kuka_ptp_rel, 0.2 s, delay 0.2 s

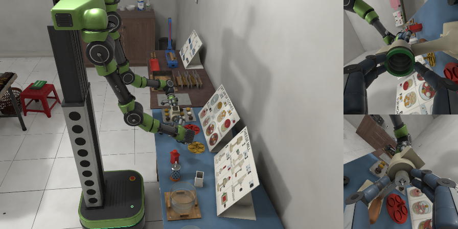R joints -1 14 53 52 -98 -75, 470 8 926, 4 100 -2, 65 -1 76, 41, tips 0 -30 145, 12 28 146, -12 29 147. L joints 20 6 66 53 -82 -131, 472 129 929, 2 -100 0, 33 0 -95, 50, tips 0 33 144, 12 -34 146, -12 -33 146. Torso joints 768. Base. Camera 255 -1361 1961, 11 81 -58, 99 -11 3

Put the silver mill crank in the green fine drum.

R: PTP_REL {A1 2.72, A2 -0.17, A3 0.28, A4 -1.32, A5 -2.02, A6 -1.51}
R: GRIP(42.0)
R: SET_index({index_x 0.0, index_y -1.8, index_z 0.9})
L: GRIP(34.6)
